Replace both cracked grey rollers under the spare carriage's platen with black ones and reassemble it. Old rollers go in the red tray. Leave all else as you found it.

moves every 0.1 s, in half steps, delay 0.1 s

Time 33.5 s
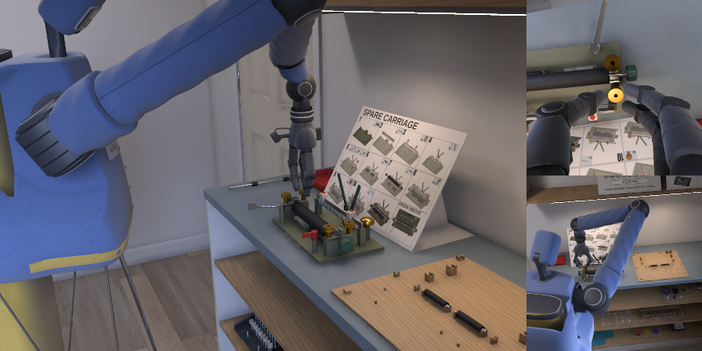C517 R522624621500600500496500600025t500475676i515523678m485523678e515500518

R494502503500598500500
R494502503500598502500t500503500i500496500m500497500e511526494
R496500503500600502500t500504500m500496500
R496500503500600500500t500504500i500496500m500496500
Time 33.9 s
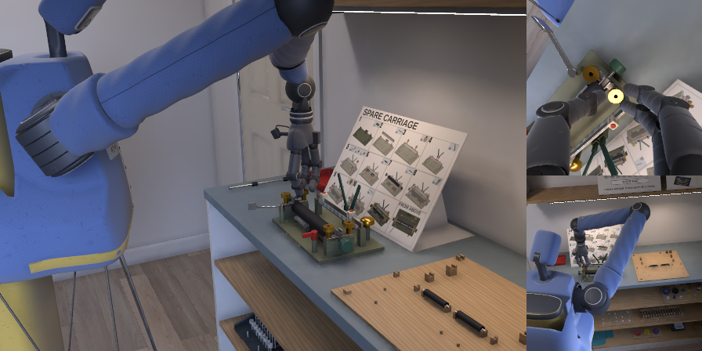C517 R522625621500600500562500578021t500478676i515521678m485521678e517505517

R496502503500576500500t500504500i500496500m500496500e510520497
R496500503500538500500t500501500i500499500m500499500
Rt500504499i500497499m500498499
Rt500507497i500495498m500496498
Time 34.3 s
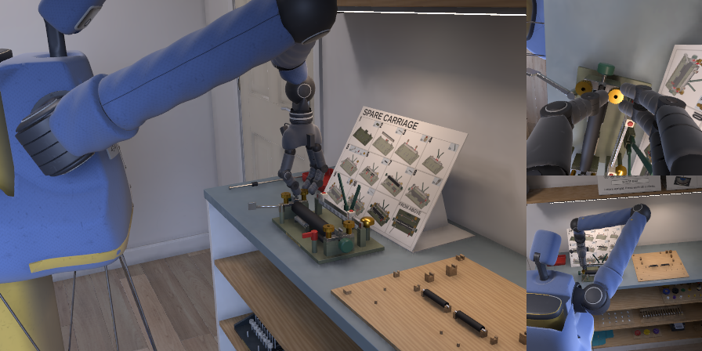C517 R521625621500600500585500552016t500480676i515519678m485518678e518507517

hold
R498498502500478500500t500507498i500494498m500496499
R500498502500442498500t500506498
R500498500500412498500t500503499i500496499m500498500e492486501
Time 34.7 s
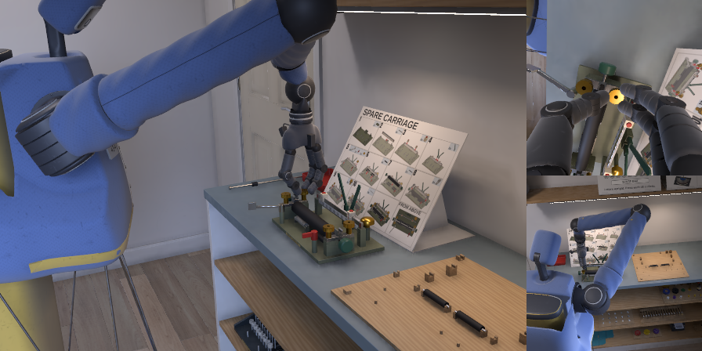C517 R521626621500600500579500561014t500481676i515518678m485517677e518507517

R500498500500402500500t500505499i500496499
R500498500500400500500t500506498i500495498e490480503
R500498502500400500500i500494498m500497499
R500498502500400498500
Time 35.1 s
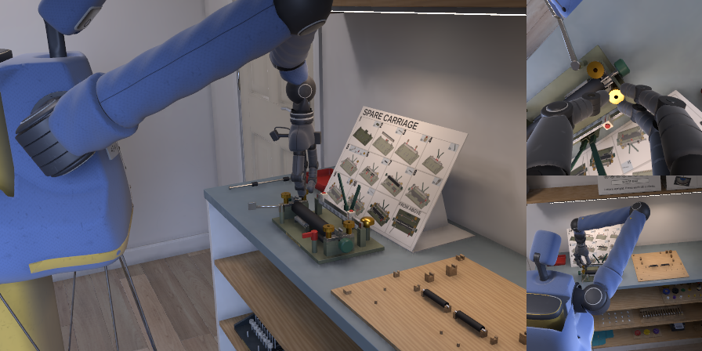C517 R522625621500600500521500598014t500481676i515518678m485517677e516503518

R500498502500402498500t500507498m500496499e491482507
R500498502500402498500
R500498502500400500500e489480510
R501498504500400500500
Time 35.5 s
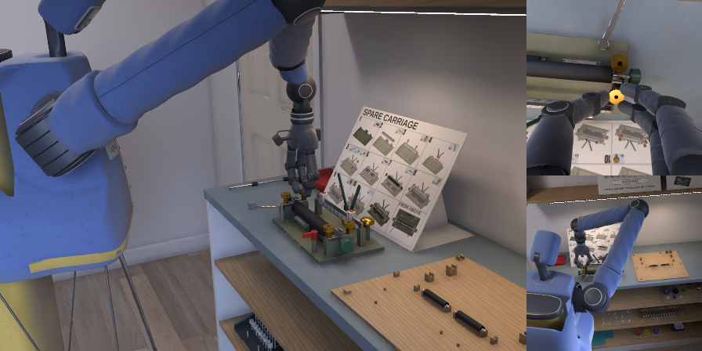C517 R522626621500600500452500588013t500482676i515518678m485517677e514498519

R499498504500400498500
R499498504500400498500e491482509
R499498504500400498500
R499498504500400498500e488478514
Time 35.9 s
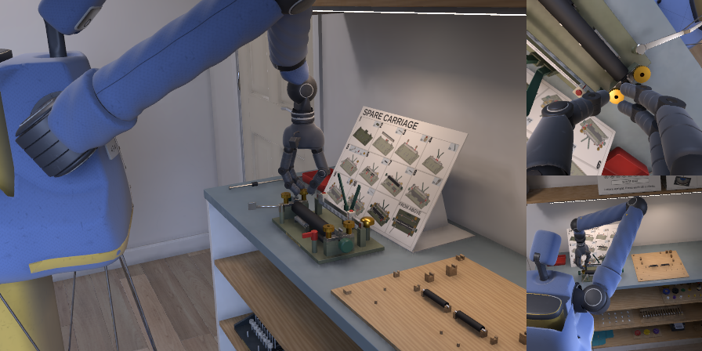C517 R523625622500600500403500526013t500482676i515518678m485517677e511493522

R497498505500398500500
R496498503500396500500e488478514
R496498503500396500500
R496498503500398498500
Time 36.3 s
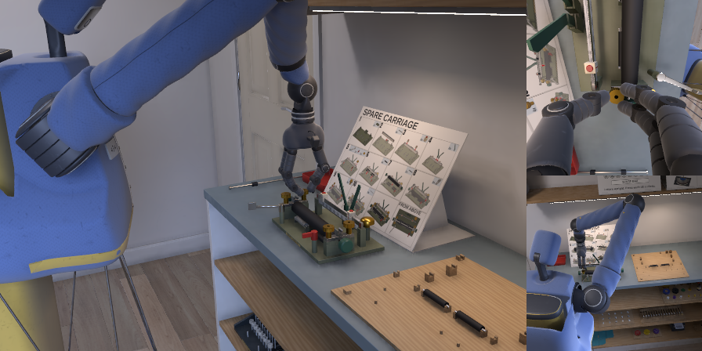C517 R523625622500600500411500454013t500482676i515518678m485517677e508488525

R496498503500396498500e486478514
R496498503500398498500
R496498503500398498500e484476516
R496498503500398500500
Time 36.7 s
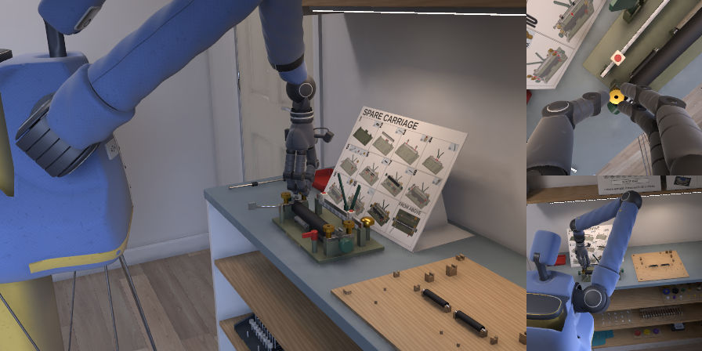C517 R522625623500600500457500410013t500482676i515518678m485517677e506484528

R496498503500396500500e484478516
R496498501500398500500
R496498501500396498500
R496498501500396498500e484478516
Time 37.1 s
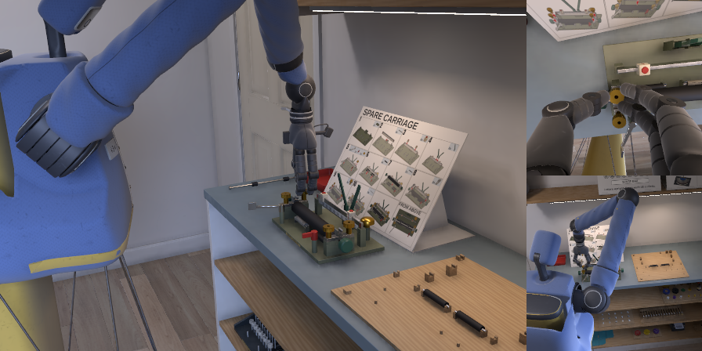C517 R522625622500600500538500408013t500482676i515518678m485517677e501477532

R496498501500396500500
R496498501500396500500e483476519
R498498500500396500500t500504498i500495498m500498499
R498498500500396498500t500501500i500499500m500499500
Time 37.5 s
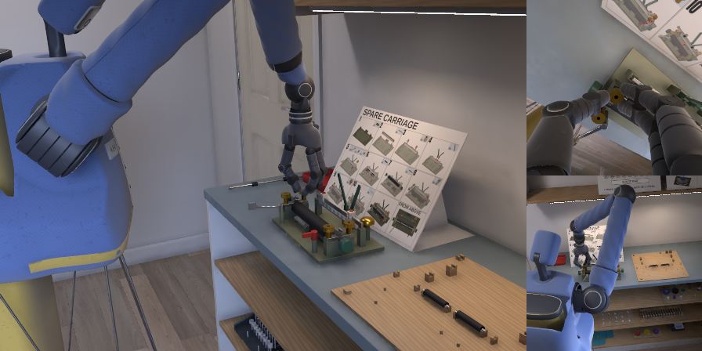C517 R521625622500600500591500458013t500482676i515518678m485517677e497472536

R498498500500400500500t500499500i500501500m500501500e481480519
R498498502500430500500t500498500i500503500m500503500
Rt500497500i500504500m500504500
R496500503500494500500t500497500i500504500m500504500
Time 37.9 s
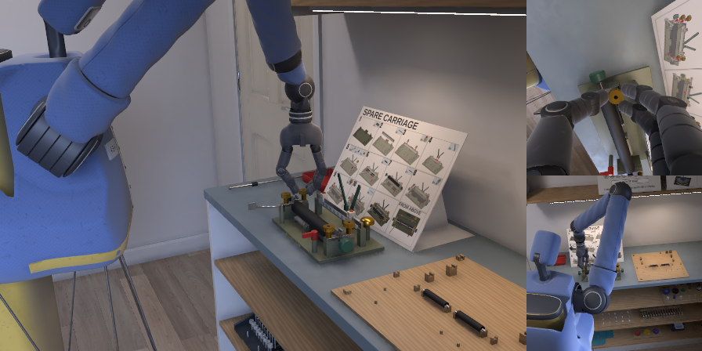C517 R521625622500600499600500507018t500479677i515520678m485519678e494468539

Ri500502500m500503500
R496498501500502500500
R498496502500534500500t500499500e532534467
R499494504500574500500t500499500
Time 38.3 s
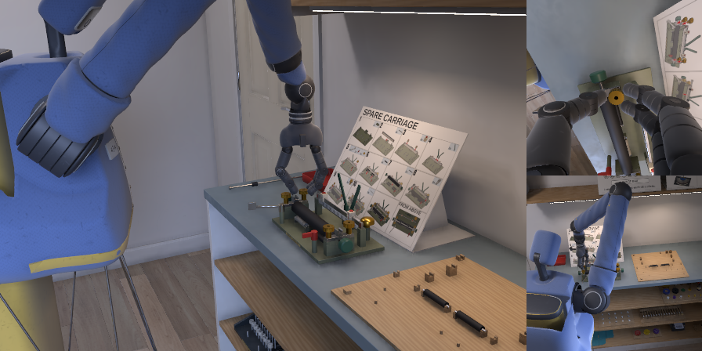C517 R521625622500600499600500504023t500477677i515523678m485522678e494469539

R500496502500596500500
R498494502500602500500
R499492504500604500500m500501500
R499496504500604500500e522528483
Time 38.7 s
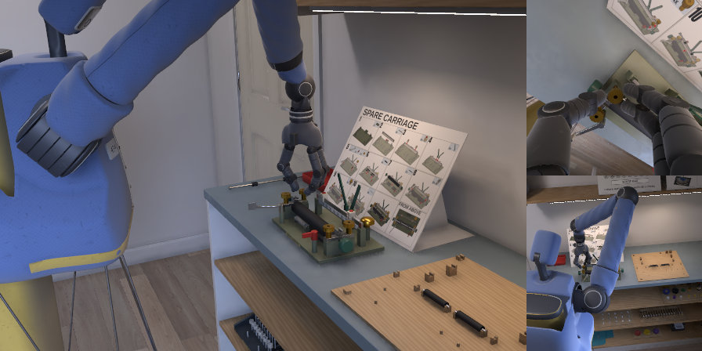C517 R522624622500600500575500433024t500476677i515522678m485522678e501478530

R500498502500604500500
R500498502500604500500
R500498502500602500500e518528487
R500498502500602500500
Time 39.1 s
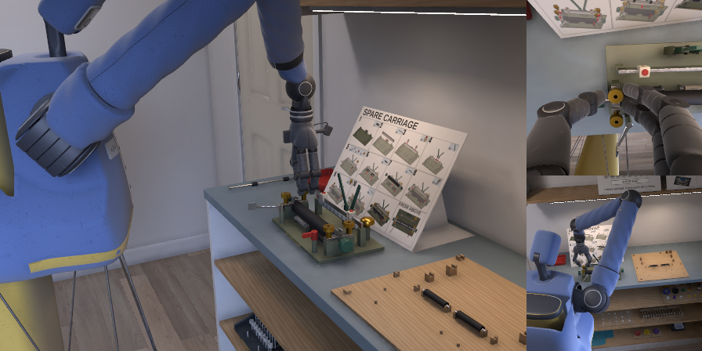C517 R522624622500600500509500400024t500476677i515522678m485523678e505483527

R500498502500604502500
R500498502500602502500e516528488
R500500500498602500500
R500498500498604500500
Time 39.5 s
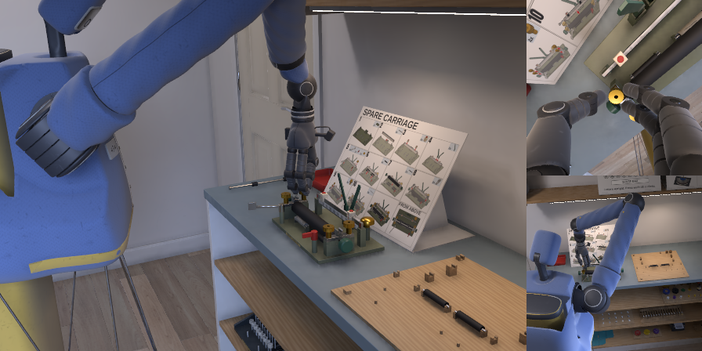C517 R523624622500600500439500421024t500476677i515522678m485523678e508488525

R500498500500602500500e516528486
R500498498500602500500
R498498498500602500500e514526488
R498498500500604500500
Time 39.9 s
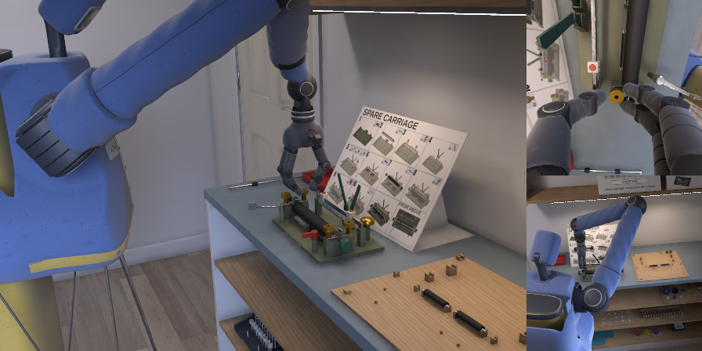C517 R523624622500600500402500483024t500476677i515522678m485523678e511493521

R498498500500602500500e513524490
R498498498500602502500
R496498499500600502500e511524490
R496500499498598500500
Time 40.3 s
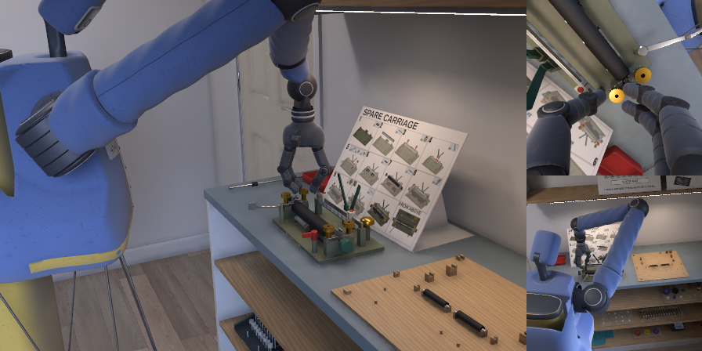C517 R523624621500600500415500553024t500476677i515522678m485523678e514498519

R496498501498594500500e504506499
R496498501500592500500e501504496
R494496501500592500500
R494498501500596500500e511522490
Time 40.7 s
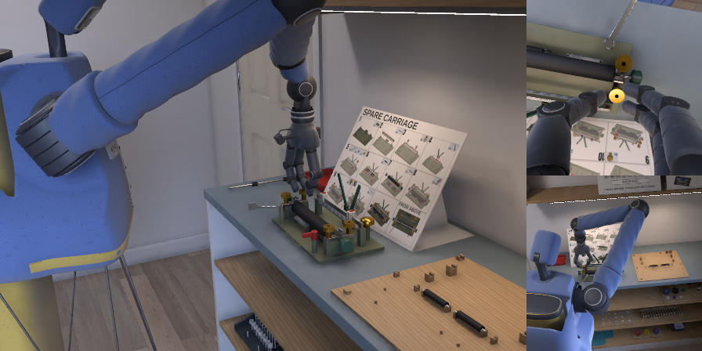C517 R522624621500600500467500594024t500476677i515522678m485523678e514500519

R496498501500598500500
R496500503500600500500e511524492
R496502503500600502500
R494502503500598502500t500505500i500496500m500496500e511524492
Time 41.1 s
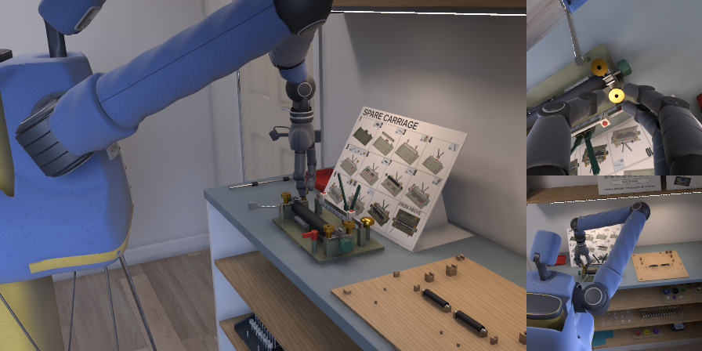C517 R522625621500600500537500593024t500476677i515522678m485523678e516504517

R494502503500598500500
R496500503500594500500t500505500i500496500
R496500503500564500500t500501500i500501500m500496500e507518495
Rt500503499i500499500m500499500
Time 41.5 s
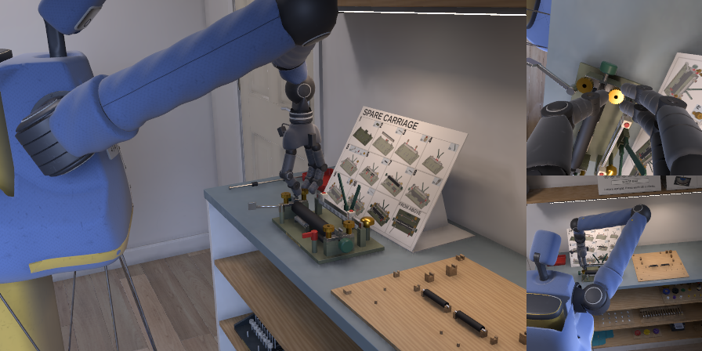C517 R522625621500600500584500554017t500480677i515520678m485519678e518508517

Rt500506498i500497499m500498499
R498498502t500507497i500495498m500498498
R498498502500496500500t500503499i500498499m500500499
R500498502500464500500i500498499
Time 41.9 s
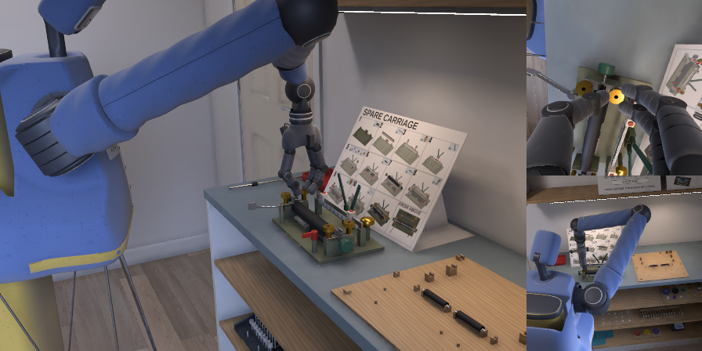C517 R521626621500600500585500553015t500481676i515519678m485518677e518508517

R500498500500426498500t500503498i500497499e494488499
R500498500500406498500t500505498i500496499m500499500
R500496502500402498500e492482501
R500496502500400500500t500506499i500495499m500497500
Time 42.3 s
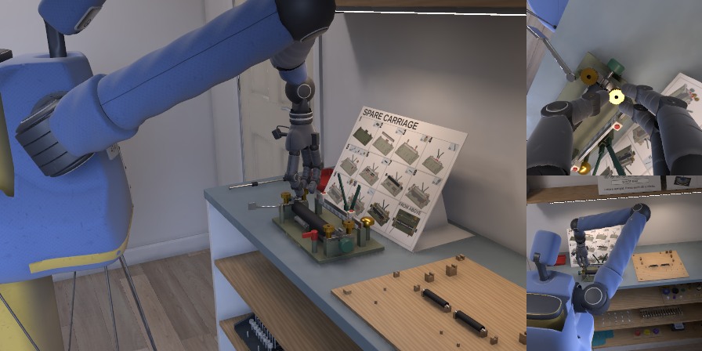C517 R522626621500600500548500588015t500481676i515519678m485518677e517506517

R500496502500400500500t500507498e490482503
R500498502500402500500i500494498m500497499
R500498502500402498500t500507497i500493498m500496499e491480507
R498498502500400498500
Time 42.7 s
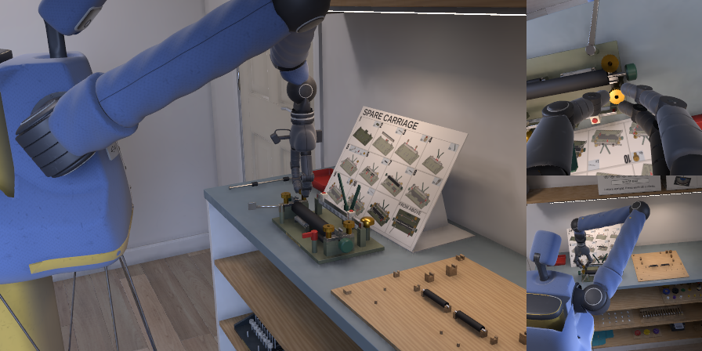C517 R523626621500600500470500596014t500482676i515519678m485517677e515501519

R498498502500400498500e491480509
R498498502500400500500
R498496502500402500500e491484507
R498498502500400498500
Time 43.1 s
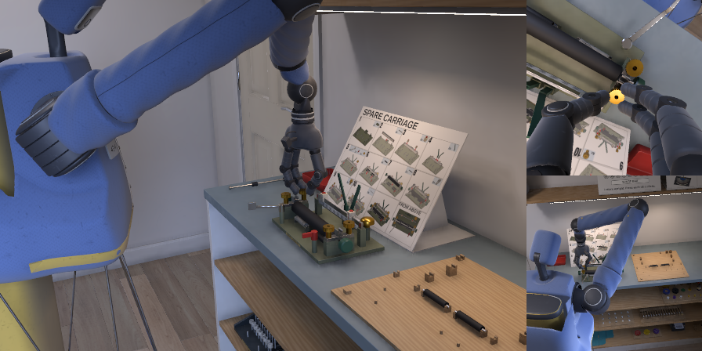C517 R523626621500600500420500560014t500482676i515519678m485517677e513497520

R498498502500400498500e488478516
R498496502500398498500
R496496503500398498500
R496498503500396498500e488478514
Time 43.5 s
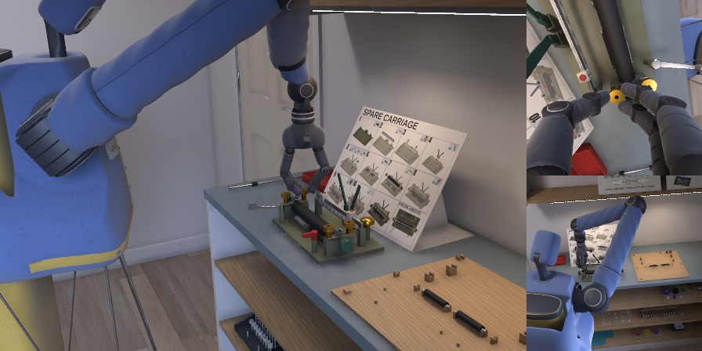C517 R523625622500600500400500491014t500482676i515519678m485517677e511492522

R496498503498398498500
R496496503498398498500
R496498503500398500500e488480512
R498498500500396500500
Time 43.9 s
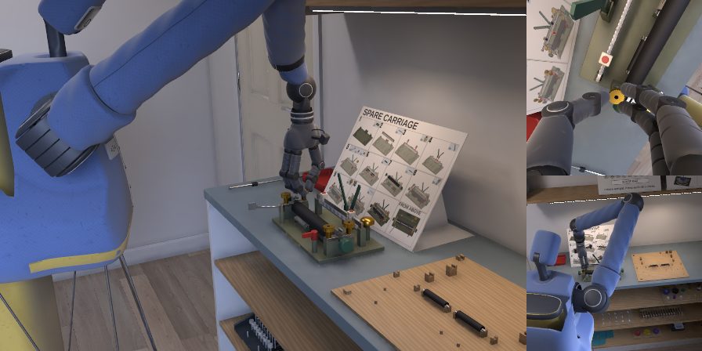C517 R522625622500600500439500420014t500482676i515519678m485517677e507486527

R496498501500396500500e484476512
R496498501500396498500
R496498501500398498500
R496496501500396500500e486476512
